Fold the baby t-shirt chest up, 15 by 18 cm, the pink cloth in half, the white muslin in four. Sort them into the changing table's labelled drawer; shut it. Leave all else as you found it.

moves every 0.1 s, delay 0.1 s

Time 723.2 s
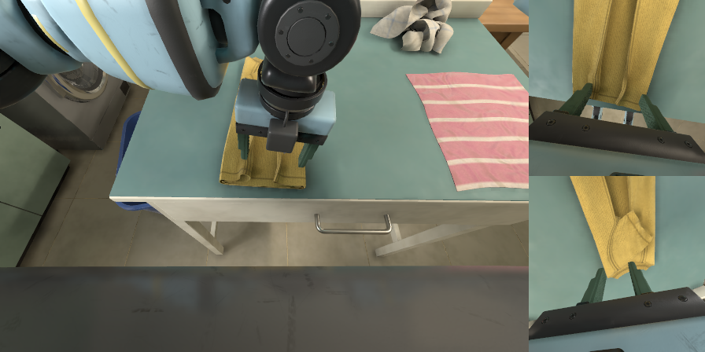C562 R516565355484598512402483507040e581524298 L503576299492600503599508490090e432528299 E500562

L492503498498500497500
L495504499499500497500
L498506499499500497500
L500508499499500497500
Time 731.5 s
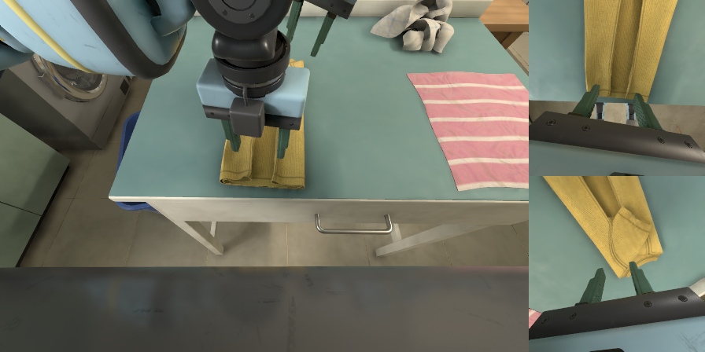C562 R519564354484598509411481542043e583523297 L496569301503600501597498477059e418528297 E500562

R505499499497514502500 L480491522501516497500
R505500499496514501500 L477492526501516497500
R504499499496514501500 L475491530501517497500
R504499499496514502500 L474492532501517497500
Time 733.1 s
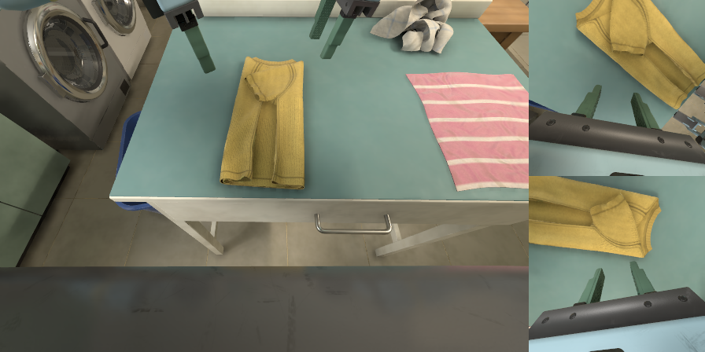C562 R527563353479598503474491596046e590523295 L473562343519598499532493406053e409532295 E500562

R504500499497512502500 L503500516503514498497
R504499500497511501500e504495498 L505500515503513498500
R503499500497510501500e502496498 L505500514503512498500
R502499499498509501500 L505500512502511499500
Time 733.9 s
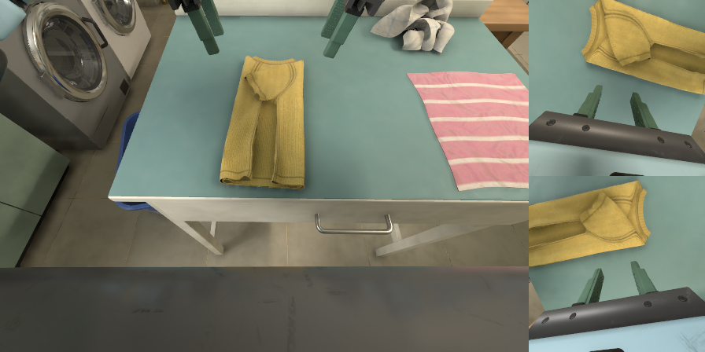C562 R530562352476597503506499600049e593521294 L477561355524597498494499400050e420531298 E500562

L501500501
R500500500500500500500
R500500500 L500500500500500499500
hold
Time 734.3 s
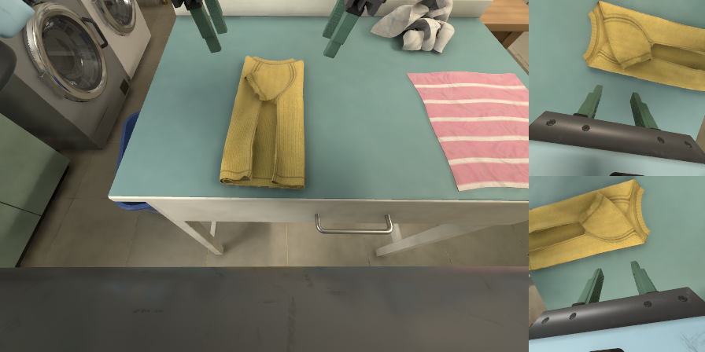C562 R531562352476597502509500600049e594521294 L478561356524597498491500400050e422530298 E500562

L500501500500500500500 B500500499
B505505492
L500500500 B513513481
B520519472
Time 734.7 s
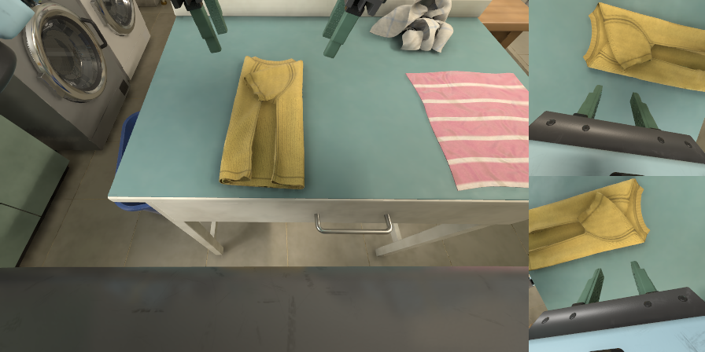C562 R531561352476597503509500600049e593522294 L478561357524597498490500400050e421531299 E500562

B523521469
B519518473
B511511485
hold
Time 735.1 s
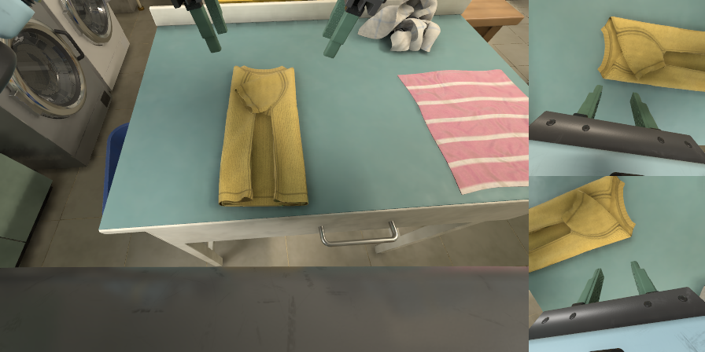C562 R531562352476597502509500600049e594521293 L478562356525597497490500400050e422530297 E500562

hold
hold
hold
hold
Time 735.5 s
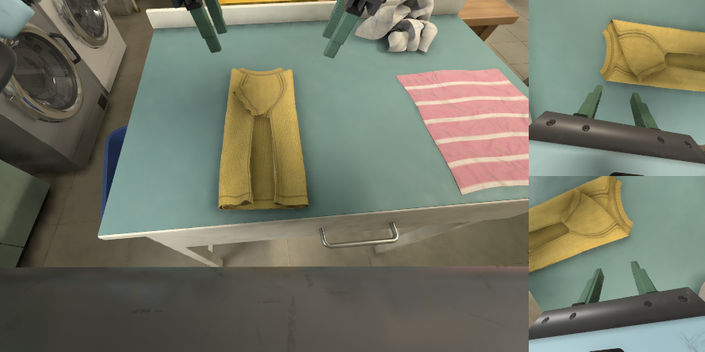C562 R531561352476597502509500600049e593521294 L478561357524597498490500400050e421531298 E500562

hold
hold
R494500504499499500500 L502502502499499500500
R488501507 L504504504499498501500
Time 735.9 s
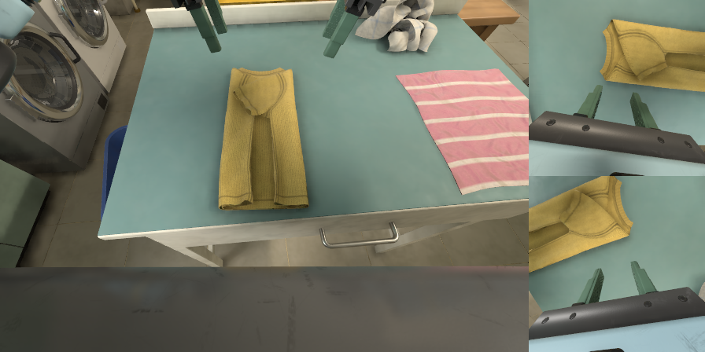C562 R530561352476597502509500600049e592521294 L478562357524597497491500400050e422531298 E500562

R485503509499498500500 L505507505499498501500
R485504511499498500500 L505507505498497501500
R483505511498497500500 L506508506498496502500
R483507510498497500500 L506509506498496502500
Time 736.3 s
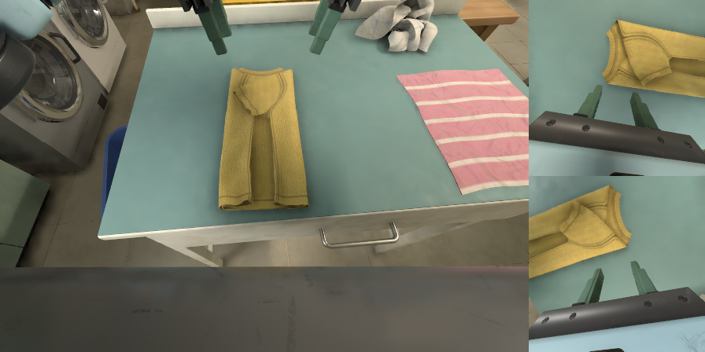C562 R524563356476597499506502600049e585522296 L480564359523597496495497400050e426531299 E500562

R484510509498497500500 L506510505498496502500
R486511508498497500500 L506511504498497501500
R487511507498497500500 L506511503498498501500
R489511506499498500500 L505512502
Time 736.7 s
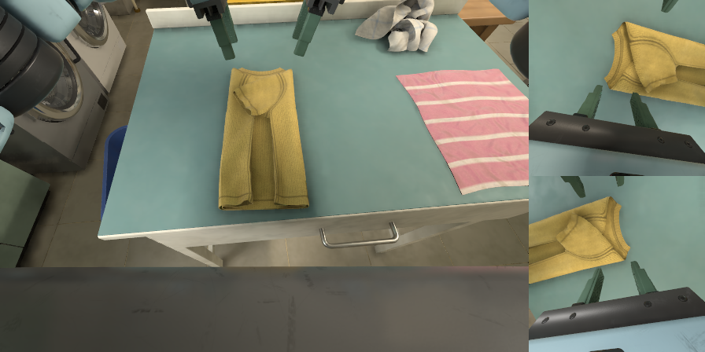C562 R516567360476597494500506600049e571525299 L483570361521598493500493400050e434532300 E500562

R491513504499499500500 L504511502
R494514503 L503510502
R495514503 L503509501
R496512502 L503508501
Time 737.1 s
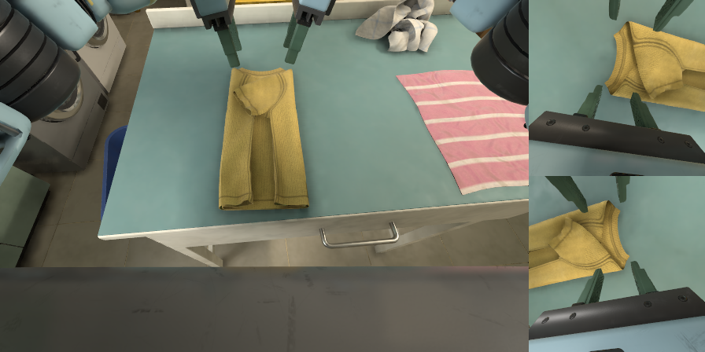C562 R514573362476597493500507600049e566527300 L484574362521598493501493400050e436534300 E500562

R498507501
R500502500
L500500500
hold
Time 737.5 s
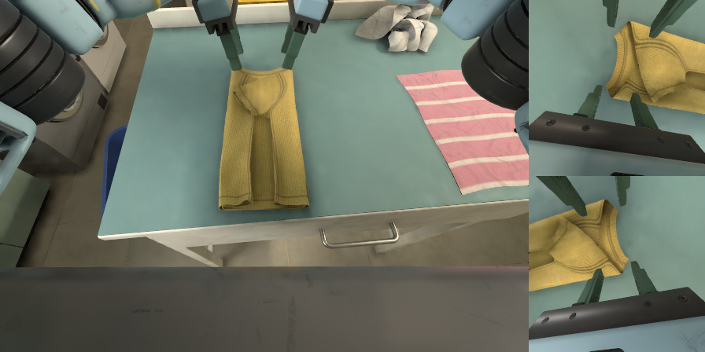C562 R513575362476597493499507600049e565529300 L485575362521598493500493400050e436535300 E500562

hold
R500502500 L500502500
R500505500 L500504500
R501507500500500499500 L499506500500500501500
R501507500 L499507500
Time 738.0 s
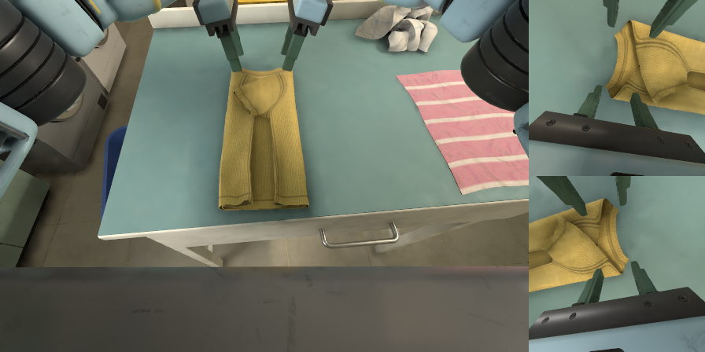C562 R513577362476597493500507600049e566529300 L485576362520598493501493400050e436535300 E500562

R500508500499500499500 L499508500499500501500
R501509500499500499500 L499508500499500501500
R501509500 L499508500499500501500
R501507501500500499500 L499507500500500501500
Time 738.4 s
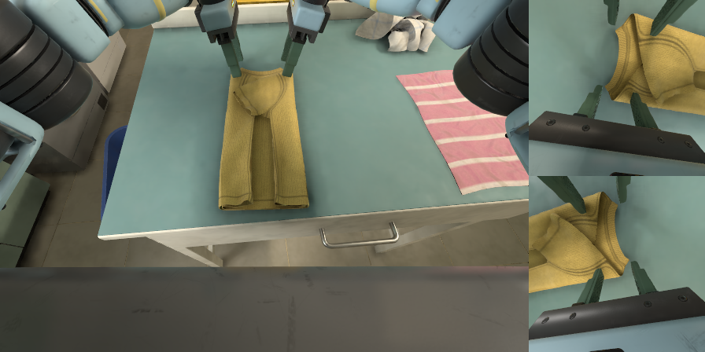C562 R513580362478597492499508600049e565531300 L484580362519598492501492400050e437537300 E500562

R501506501500500498500 L500506500500500501500
R501506500 L499505500
hold
L500502500
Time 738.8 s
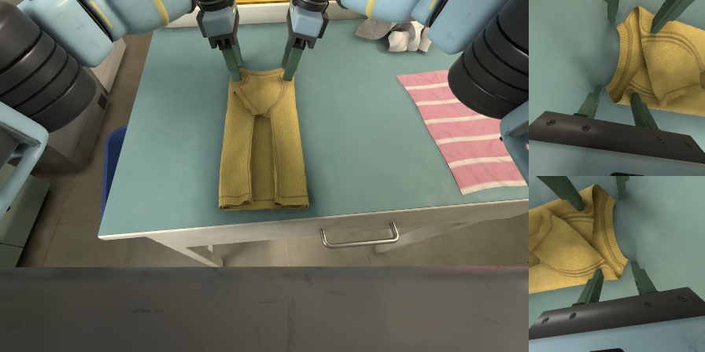C562 R514583362479597492500508600049e564532301 L484582362518598492501492400050e437538300 E500562

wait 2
L500500500
hold
R500501500
R500502500 L500501500
R500502500 L500502500
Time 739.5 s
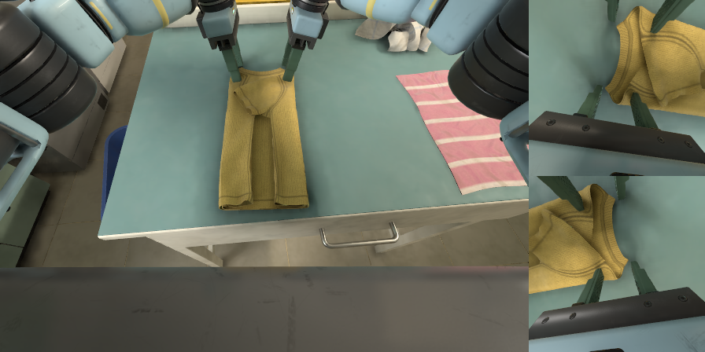C562 R514583362479597492500508600049e564532301 L484582362518598492501492400050e437538300 E500562

hold
hold
hold
R500502500
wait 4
R500502500499500500500
hold
hold
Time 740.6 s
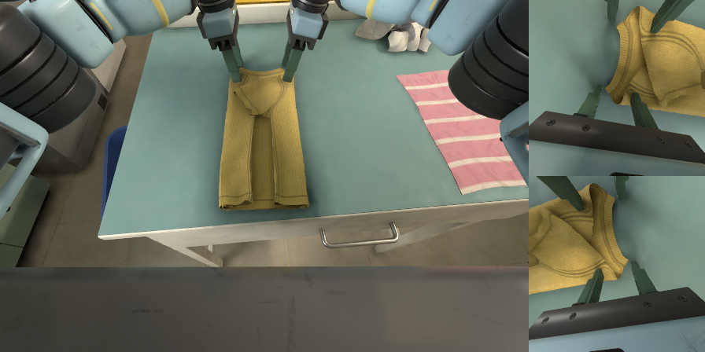C562 R514583362479597492500508600049e564533301 L484583362518598492501492400050e437538300 E500562

R500503498500500500495 L500502498499500501494
R500503496500500500490 L500502496499500501489
R500502495 L500502495500500500500
R500502495499499500494 L500502496500500500494
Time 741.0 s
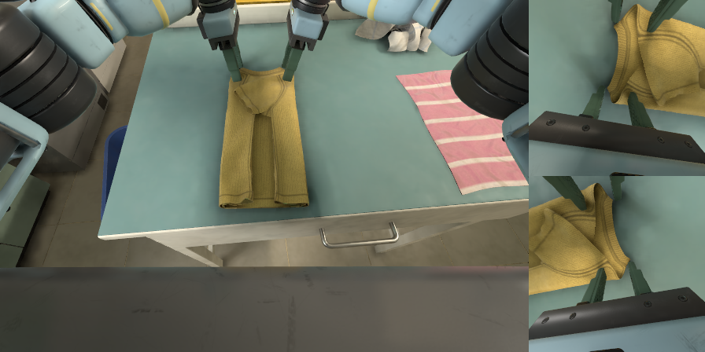C562 R514583361479597492500508600039e566533301 L484583361517598491501491400039e436538300 E500562

R499502496 L500501497
R500502497500500500495 L500502497500500500495
R500502497 L500502497
R500502497500500500495 L500502497500500500495
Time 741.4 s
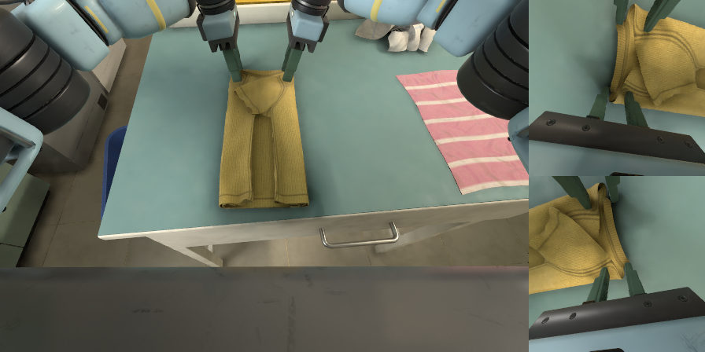C562 R514583360479597492499509600028e568533301 L484583359517598492501492400028e433539300 E500562

R500502497 L500502497
R500503497500500500494 L500502497500500500494
R500503497 L500502497
R500503497500500500495 L499502497500500500495
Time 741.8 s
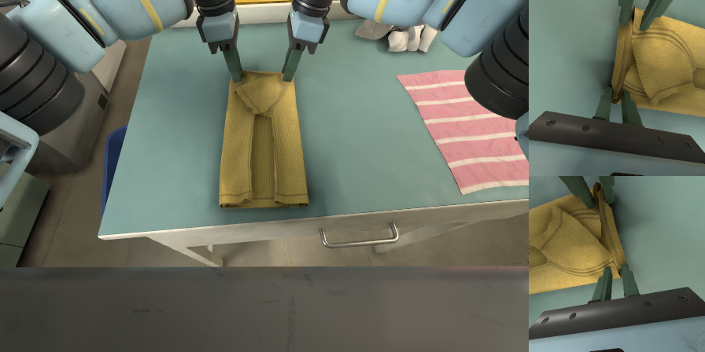C562 R514583358479597492499509600017e569533301 L484582358517598492501492400017e432540300 E500562

R500503497 L500502497e495498500
R500503497500500500494 L500503498500500500494
R500503497500500499494 L500502498500500500494
L500503498
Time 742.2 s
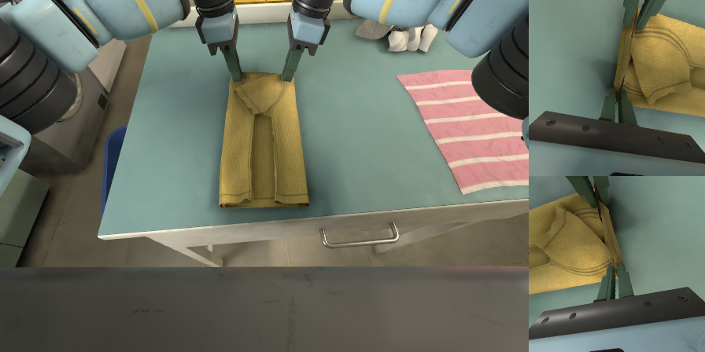C562 R513583357479597492499508600006e571532300 L484582357517598492501492400005e430539300 E500562

R500503499
hold
hold
hold
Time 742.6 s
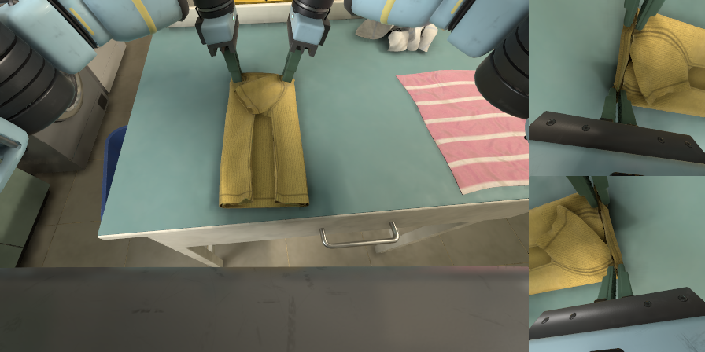C562 R514583357479598492500508600005e572532300 L484582356517598492501492400005e430539300 E500562

hold
R500499499 L499498499
R500494499500500500500 L499493499501500500500
R500489498501500500500 L500489499
R500486497502500500500 L500486498502500500500
R501484497502500500500 L501484497
